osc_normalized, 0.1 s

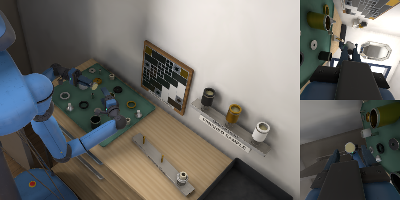R 516 -107 162, 35 93 -5, -8 -3 -100, 70. L 517 15 164, 30 -96 0, 0 0 100, 17. Base. Camera -368 -1126 1573, 54 42 -73, 68 -73 8

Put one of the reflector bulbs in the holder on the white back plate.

[0.002, 0.041, 0.003, 0.012, -0.022, 0.031, -0.49, 0.000, -0.005, 0.003, 0.000, 0.000, 0.000, 0.75, 0.000, 0.000, 0.000]
